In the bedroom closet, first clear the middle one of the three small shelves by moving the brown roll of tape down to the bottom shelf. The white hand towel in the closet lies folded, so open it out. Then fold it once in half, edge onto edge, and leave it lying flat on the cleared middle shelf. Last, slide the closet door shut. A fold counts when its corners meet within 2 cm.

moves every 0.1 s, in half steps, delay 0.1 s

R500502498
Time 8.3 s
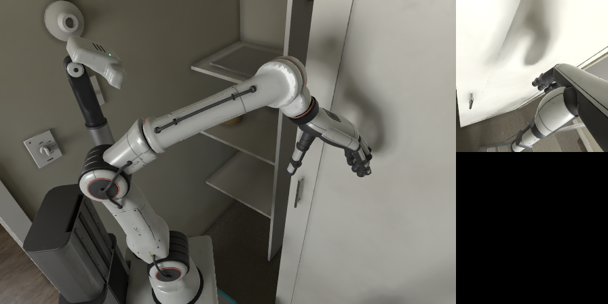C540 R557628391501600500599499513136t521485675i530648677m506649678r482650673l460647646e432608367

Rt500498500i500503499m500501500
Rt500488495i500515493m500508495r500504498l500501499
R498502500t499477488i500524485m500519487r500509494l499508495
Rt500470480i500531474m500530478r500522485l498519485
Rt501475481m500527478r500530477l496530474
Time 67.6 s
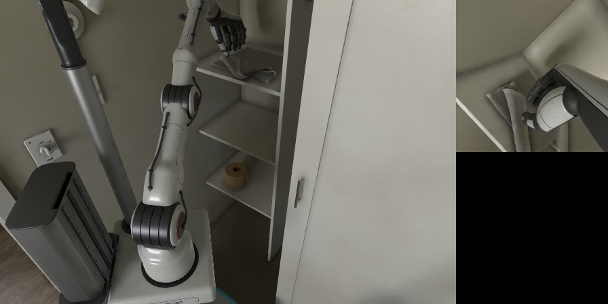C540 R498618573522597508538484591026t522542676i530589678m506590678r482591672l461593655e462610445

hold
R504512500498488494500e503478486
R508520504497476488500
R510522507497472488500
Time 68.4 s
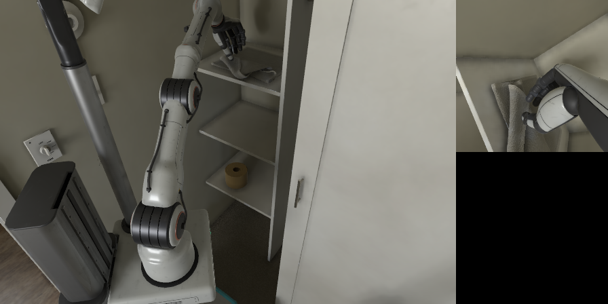C540 R501625577533594511509485598026t522542676i530589678m506590678r482591672l461593655e463604440

R508538506
R502532500502498500500
R500526498
R500514496
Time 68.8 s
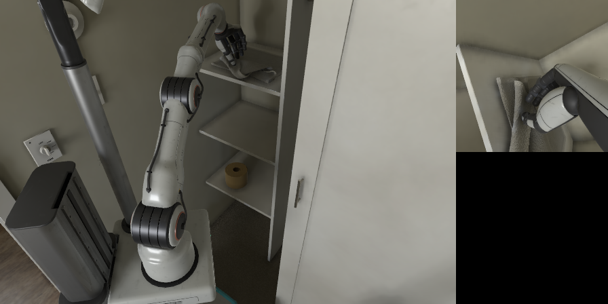C540 R502632579535593513504485599026t522542676i530589678m506590678r482591672l461593655e464602438

hold
Rt500500501i500501500
hold
Rt500502501i500497500m500497500r500498500l500497500
Rt500506500i500495500m500494500r500496500l500495500
Rt500506500i500495500l500495500
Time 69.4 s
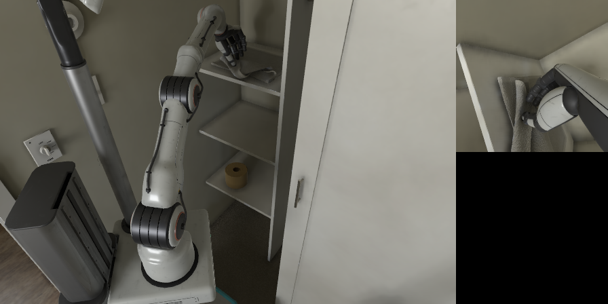C540 R502633579535593513504484599026t521543677i530590678m506590678r482591672l461593655e464601438

Rt501507500i500494500m500494500r500496500l500495500
Rt501506500i500494500m500494500r500496500l500495500
Rt501507500i500493500m500494500r500496500l500495500
Rt501507499i500493499m500494499r500496500l500495500
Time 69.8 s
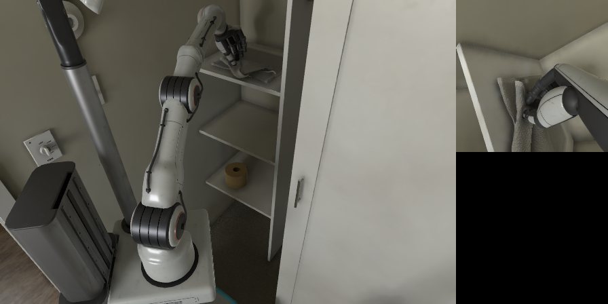C540 R502633579535593513504484599012t521550677i530584679m506582678r482585672l461586655e464601438

Rt501507499i500492499m500494499r500496500l500495500
Rt501507499i500492499m500494500r500496500l500495500
Rt501507499i500492499m500495500r500496500l500494500
Rt501502499i499497499m500495500r500496500l500494500
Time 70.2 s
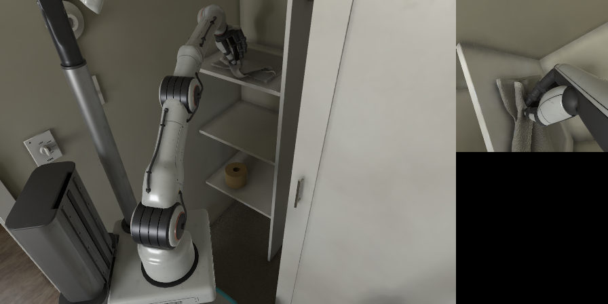C540 R502633579535593514504484599001t520555677i530578679m506575678r482580672l460579655e464601438

Rt502508498i499493498m500498499r500492500l501495500
Rt502515495i499489496m500497498r500492500
Rt503522493i499486495m500496497
Rt503522493i499485495
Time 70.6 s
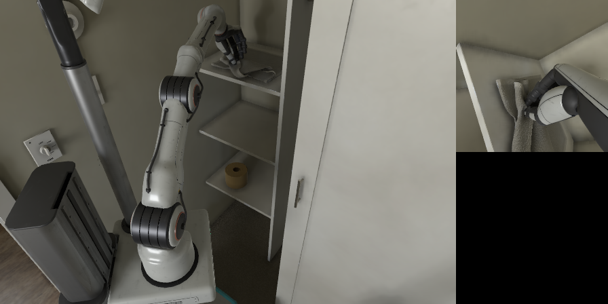C540 R502633579535593514504484599000t520556677i530577679m506572678r482572673l461573655e464601438

Rt503521493
hold
Rt504520493m501497499
hold
R498504496
R500492496
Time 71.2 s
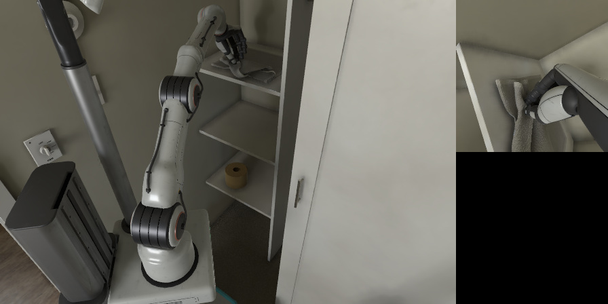C540 R502633579535593514504484599000t520559677i531578680m506570677r482570672l461573655e464601437

R500480498502500500500
R502474504508498498500
R501470510512498497500
R503474514516496497500
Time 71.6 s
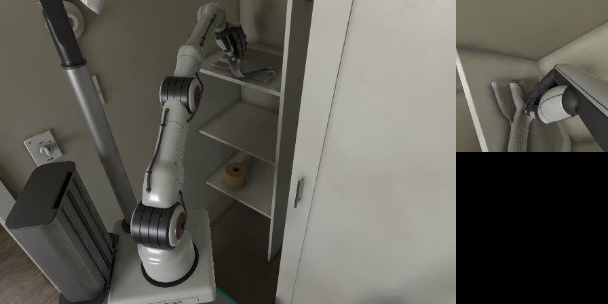C540 R502629580535592516503482598000t520560676i532578680m506570677r482570672l461573655e464601438

R503480516518496499500
R504488508514498499500
Ri497483494
hold
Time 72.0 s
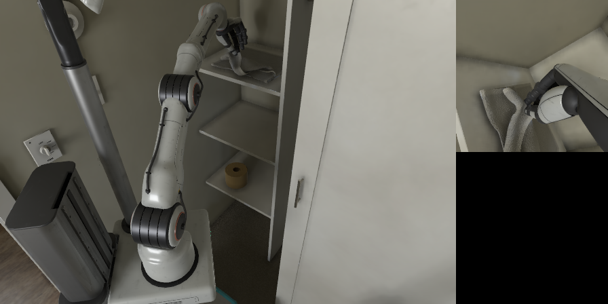C540 R503624584536589527501471596000t520560676i532578680m506570677r482570672l461573655e464598435

hold
Rt504519493
hold
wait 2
R509504519512496499500
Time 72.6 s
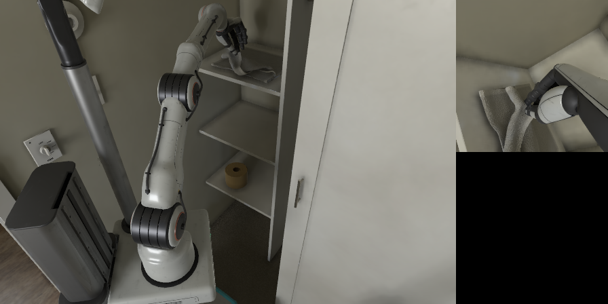C540 R503624584536589527501470596000t519560676i530578680m506570677r482570672l461573655e464598435

R518508541524494499500
R525512553530492500500
R525512557534492498500
R525516553532492498500
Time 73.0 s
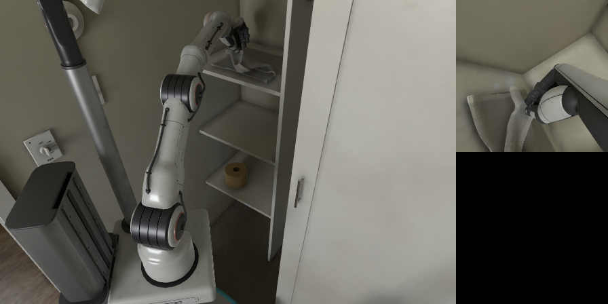C540 R506625592535584541497458591000t519560676i530578680m506570677r482570672l461573655e466599436

R521518549528490500500
R520520541522492501500
R518520535518492501500
R514520531516492501500
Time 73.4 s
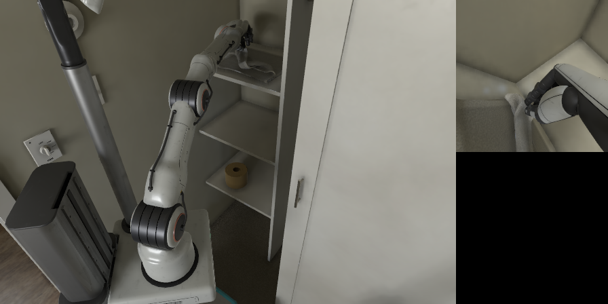C540 R511628605533575558491442581000t519560676i530579680m506570677r482570672l461573655e470606440

R514520531516492501500
R514522531516494501500m500496498
R511516521512496501500
hold
